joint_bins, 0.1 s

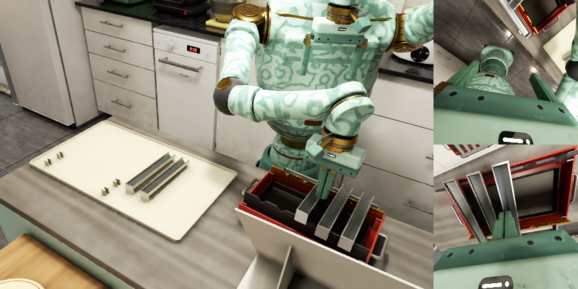R joints 79 14 -60 79 111 -138 -39, 572 -87 114, 8 -4 -100, -56 -83 -1, 2. L joints 134 3 -90 98 -90 106 -119, 344 -59 307, 0 0 -100, 0 -100 0, 110. Torso joints 279. Base. Camera 1143 -341 617, -83 2 -56, -1 100 4

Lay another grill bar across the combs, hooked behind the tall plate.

125 127 132 127 125 126 127 1 128 128 128 128 128 128 128 255 127 128 128 128
